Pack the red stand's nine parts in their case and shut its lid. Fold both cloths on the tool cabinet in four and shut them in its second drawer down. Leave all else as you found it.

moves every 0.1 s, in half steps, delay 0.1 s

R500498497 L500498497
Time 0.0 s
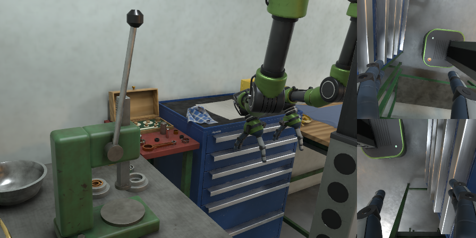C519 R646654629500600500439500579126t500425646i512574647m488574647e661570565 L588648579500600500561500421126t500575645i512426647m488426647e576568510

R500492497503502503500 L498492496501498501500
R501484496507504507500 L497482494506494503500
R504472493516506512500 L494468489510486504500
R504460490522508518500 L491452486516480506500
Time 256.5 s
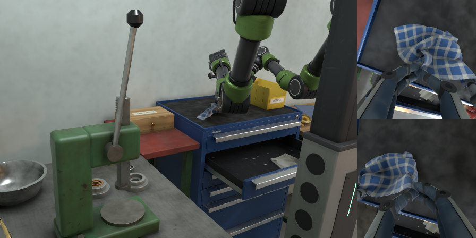C519 R584607663473596512566510575000t500495645i512503647m488503647e638575589 L560608638501599516559487579000t500508645i512496647m488497647e555576531

hold
hold
hold
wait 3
R498490496504500501500 L496490496501502501500
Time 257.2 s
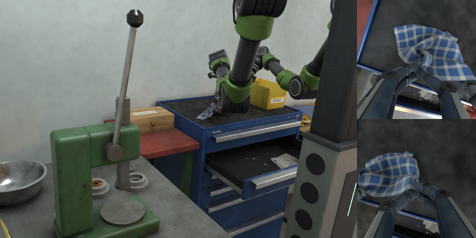C519 R584607663473596512566510575000t500495645i512503647m488503647e638575589 L560608638501599516559487579000t500508645i512496647m488497647e555576531

R497480494507502501500 L493480496502504504500
R494466492510502501500 L487464496502506504500
R491454489513504501500 L483454498503508506500
R490446490514506502500 L480446498503508506500
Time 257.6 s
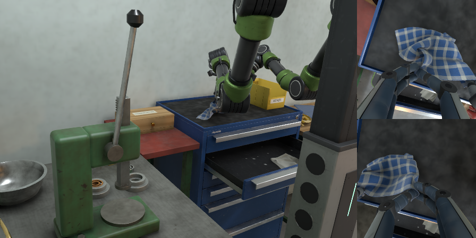C519 R584604662473595515566507574000t500495645i512503647m488503647e638575588 L559605638500599517561487578000t500508645i512496647m488497647e554576531

R490442490516506504500 L480444498502510507500
R491442489516506504500 L480442498502510507500
R491442489516506504500 L479442499502510507500
R491444489514506502500 L477442498503508508500
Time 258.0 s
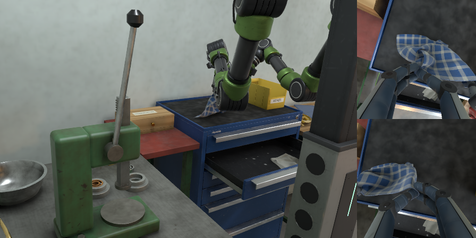C519 R582596661472593524569502573000t500495645i512503647m488503647e638576586 L556596638497598518566488574000t500508645i512496647m488497647e553575534

R491444489514506502500 L477442498503508508500
R490444490516506504500 L480442498503508508500
R491442492516506504500 L482442499503508508500
R493442493516504504500 L486442501503508508500
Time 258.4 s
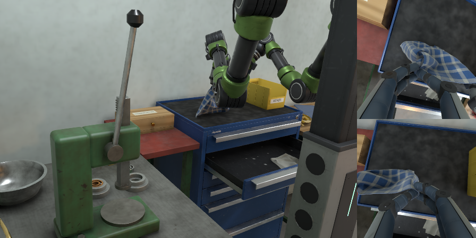C519 R581587660472590533571497570000t500495645i512503647m488503647e637577584 L552587638493598520570490571000t500508645i512496647m488497647e552573537

R493442493514504502500 L486440503506506508500
R494442495513504504500 L489442503506506508500
R496442496514502505500 L489442503506506508500
R496442496514502505500 L489440503506506511500
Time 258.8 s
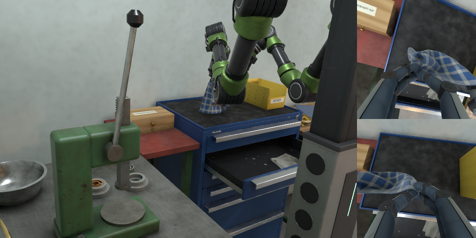C519 R580578660471587540573493568000t500495645i512503647m488503647e637577584 L550578639490597523573491568000t500508645i512496647m488497647e551571541

R496442496514502505500 L489440503506504511500
R496442496513502504500 L490440505506504511500
R496444496513502504500 L490442505506504511500
R496452496513502504500 L492450503506504508500
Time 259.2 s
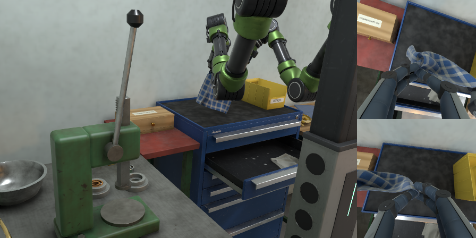C519 R579569660469583547574490567000t500495645i512503647m488503647e636576585 L548568641485595527575493566000t500508645i512496647m488497647e551568544

R497462494 L493460502505504507500
R498474496507502501500 L494474500
hold
hold
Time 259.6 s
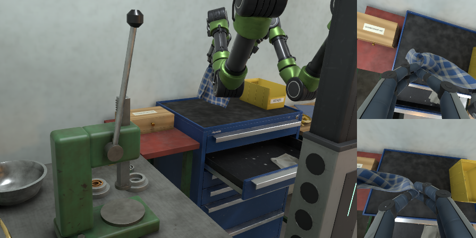C519 R578563660469580551575487565000t500496645i512503647m488503647e635576586 L547563641482594529576495565000t500508645i512496647m488497647e551566547

L500496497
hold
hold
hold
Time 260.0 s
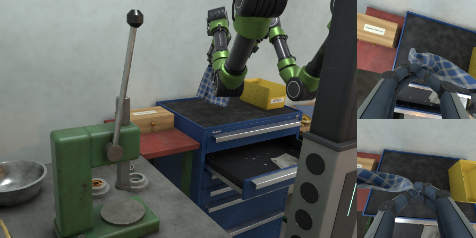C519 R578562660469580552575487565000t500496645i512503647m488503647e635576586 L547562641482594529576495564000t500508645i512496647m488497647e551566548

hold
hold
hold
hold
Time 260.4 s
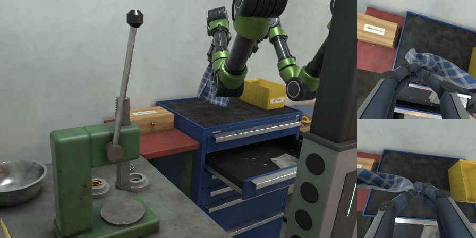C519 R578562660469580552575487565000t500496645i512503647m488503647e635576586 L547562641482594529576495564000t500508645i512496647m488497647e551566548

hold
hold
hold
hold
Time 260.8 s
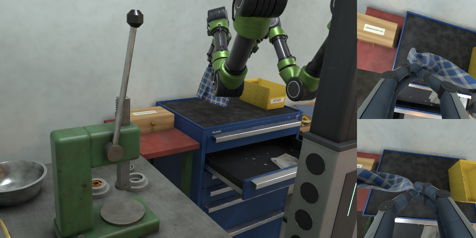C519 R578562660469580552575487565000t500496645i512503647m488503647e635576586 L547562641482594529576495564000t500508645i512496647m488497647e551566548

hold
hold
hold
R505500488501500501500 L505500488
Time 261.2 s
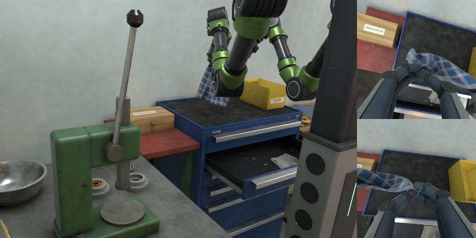C519 R578562660469580552575487565000t500496645i512503647m488503647e635576586 L547562641482594529576495564000t500508645i512496647m488497647e551566548

R511502480503500503500 L509502478503500500500
R519506465507500504500 L519506465506500503500
R525510455509500505500 L525510455507500504500
R528514452510500507500 L526514451507498504500
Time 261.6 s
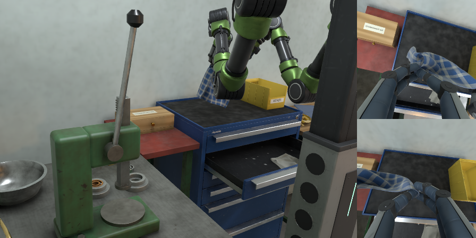C519 R580563657468578553575487565000t500496645i512503647m488503647e636577583 L549563639481593531576494564000t500508645i512496647m488497647e552568545

R525518458510500507500 L525518455507498504500
R517522470 L517524467
R509528484500500500500 L508528483
R499534501493500496500 L499534499499500499500
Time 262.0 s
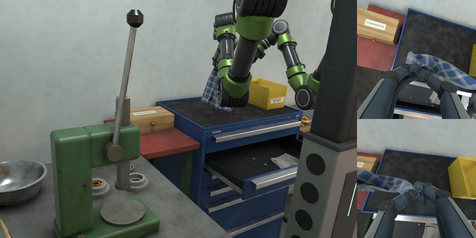C519 R584566651465574557576486564000t500496645i512503647m488504647e641581573 L552566632479592534576493565000t500508645i512496647m488497647e554573538

R491540513488500492500 L492540512
R484540523486500492500 L485542522497500497500
R480542528487500493500 L481542526
R479540532490500493500 L477542531
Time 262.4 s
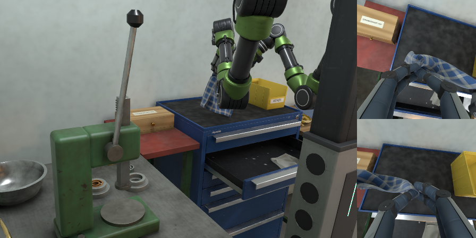C519 R583573654468579552575488565000t500496645i512503647m488504647e641581574 L551573634480592533576493565000t500508645i512496647m488497647e554574536

R477540533491500495500 L477540533
R476538535 L476540535
R475538539496500496500 L474540536
R475538539496500496500 L473540538503500500500
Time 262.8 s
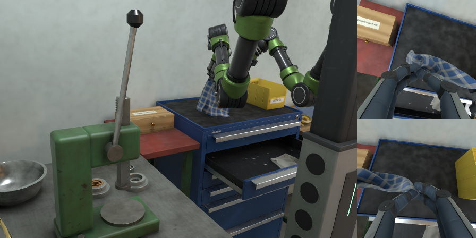C519 R579579660470582548575489565000t500496645i512503647m488503647e638579578 L547579640480593532576493565000t500508645i512496647m488497647e553573537

R475536539496500496500 L475538539
R473536538 L475536539504500501500
R474536536497500497500 L475536539
R476536538494500497500 L474536536
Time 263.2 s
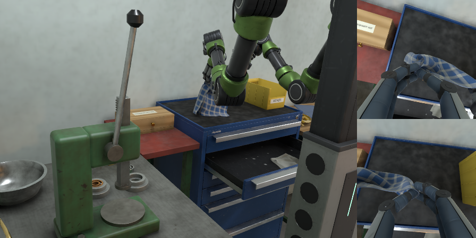C519 R575586666472584546575489566000t500496645i512503647m488503647e636578582 L543586647480592533576493565000t500508645i512496647m488497647e551572539

R476536538494500497500 L474536536503500503500
R475536539494500497500 L474536536
R475536539 L475536539
R475534539 L475536539504502501500
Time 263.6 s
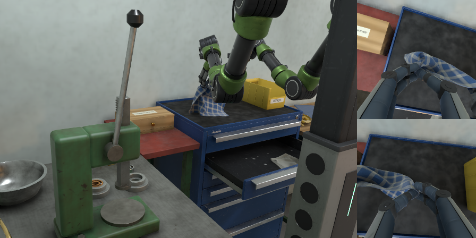C519 R571592673473586543574490566000t500496645i512503647m488503647e633575587 L539592654479592534576493565000t500508645i512496647m488497647e550570542

R473534538 L475536539506500503500
R473534538 L473534538507500504500
R473534538503500500500 L473534538507500504500
R475534539 L473534538507500504500
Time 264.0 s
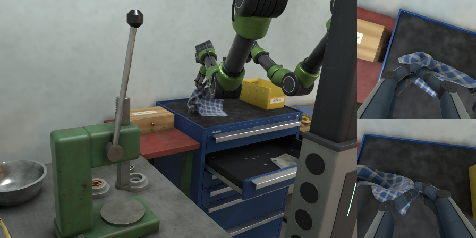C519 R567598680474586543574490566000t500496645i512503647m488503647e631572591 L535598661478591536576492565000t500508645i512496647m488497647e548568545

R475534539 L475534539507500504500
R475534539503500503500 L475534539507500504500
R475534539 L475534539507500504500
R475532539 L473534538
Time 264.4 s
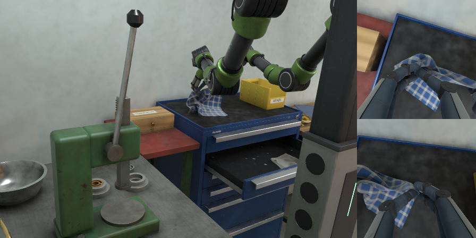C519 R563604687473586544574490566000t500496645i512503647m488503647e628569596 L531604668476589539576492564000t500508645i512496647m488497647e547565549

R475530539504500501500 L473532538506500503500
R479528532 L477528531506500503500
R483522525 L481522523506500503500
L489512515
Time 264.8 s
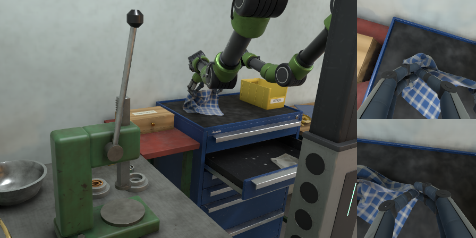C519 R559609693473585545574489566000t500496645i512503647m488503647e626564601 L527609674475587542576491564000t500508645i512496647m488497647e545560554

L495504506
R499500499
hold
hold
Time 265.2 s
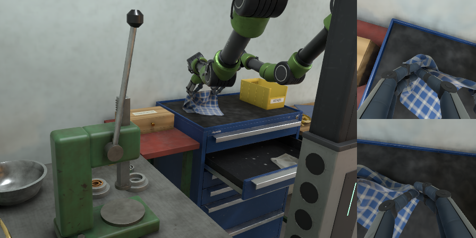C519 R558610695473585545574489566000t500496645i512503647m488503647e625563603 L526610676475587543576491564000t500508645i512496647m488497647e544559555

hold
R497486500 L499486499501496499500
R497474503503498500500 L497474503501492496500
R495454506 L495454506501488493500
R493440510504496498500 L495440509501482490500
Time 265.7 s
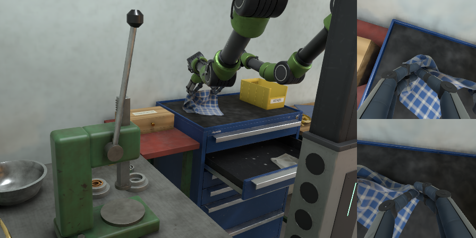C519 R558609695472585545574489566000t500496645i512503647m488503647e625563603 L526609676475587543575490565000t500508645i512496647m488497647e544559555

R492430512504496498500 L492430512501480487500
R492428512504494498500 L492426512499478486500
R492428512504494498500 L490426510499476486500
R492426512506494497500 L490424510501476487500
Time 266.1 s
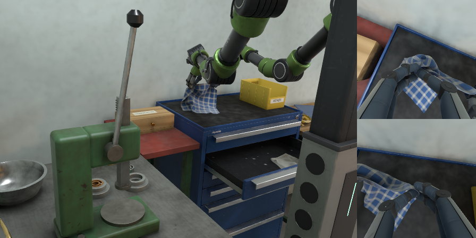C519 R556599697472584547573487567000t500496645i512503647m488504647e623560605 L525599678476588540567485572000t500508645i512496647m488497647e544556557

R493424510506494497500 L492424509501476487500
R492424509506494497500 L493424507501478487500
R493424507504494498500 L493424507500478489500
R495424506504494498500 L493424507501478490500
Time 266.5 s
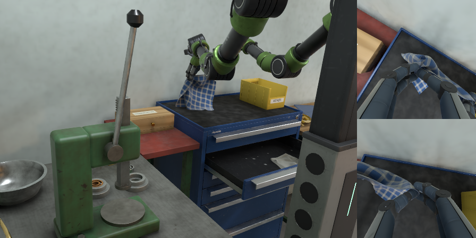C519 R555588699471583548570484569000t500496645i512503647m488504647e621557609 L523588680477590537556481581000t500508645i512496647m488497647e543553560

R495424506506492497500 L495424506501478490500
R495424506506492497500 L495424506501478490500
R495422506506492497500 L495424506500478489500
R495426506506494497500 L495424506500478489500
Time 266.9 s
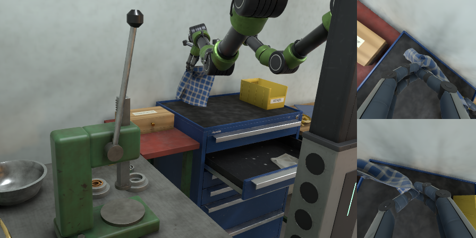C519 R554576701471582549567481572000t500496645i512503647m488504647e620553612 L522576682478591535545478587000t500508645i512496647m488497647e543549564

R496436504504494498500 L496436504501482490500
R496450502504496498500 L496448502501486493500
R497466500 L497468500501490496500
L499480499
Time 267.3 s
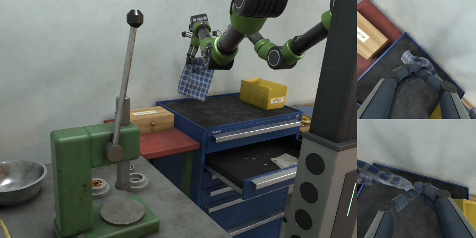C519 R553566702470581550565479573000t500496645i512503647m488504647e618548615 L522566683480593532534476591000t500508645i512496647m488497647e543544567

hold
hold
R501496496
hold
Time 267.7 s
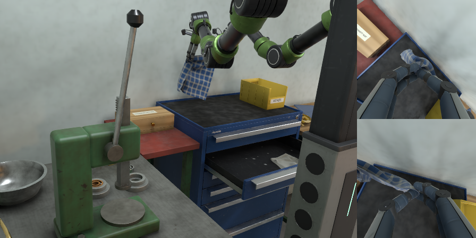C519 R553564703470581550564478573000t500496645i512503647m488504647e618548615 L522564683480593532532475591000t500508645i512496647m488497647e543544568

hold
hold
hold
hold
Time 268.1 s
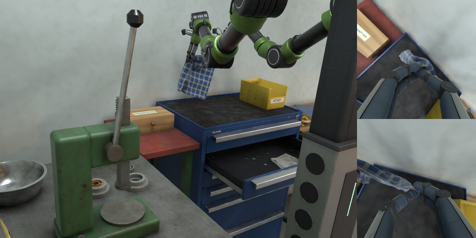C519 R553564702470581550564478573000t500496645i512503647m488504647e618548615 L522564683480593532532475591000t500508645i512496647m488497647e543544568

hold
hold
hold
hold
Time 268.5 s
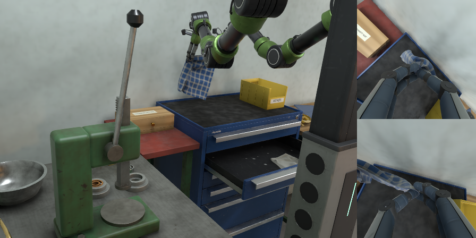C519 R553564702470581550564478573000t500496645i512503647m488504647e618548615 L522564683480593532532475591000t500508645i512496647m488497647e543544568

hold
hold
hold
hold
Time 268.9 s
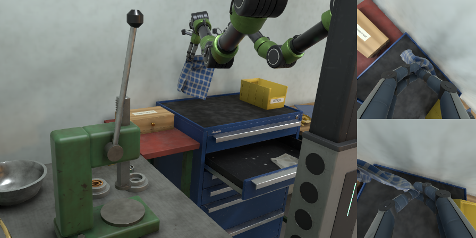C519 R553564702470581550564478573000t500496645i512503647m488504647e618548615 L522564683480593532532475591000t500508645i512496647m488497647e543544568

hold
hold
hold
hold
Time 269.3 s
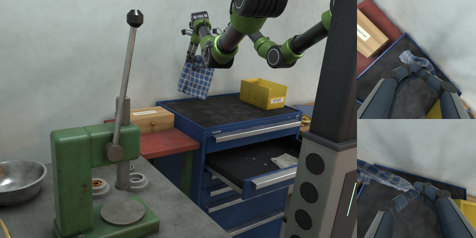C519 R553564702470581550564478573000t500496645i512503647m488504647e618548615 L522564683480593532532475591000t500508645i512496647m488497647e543544568

hold
hold
hold
hold
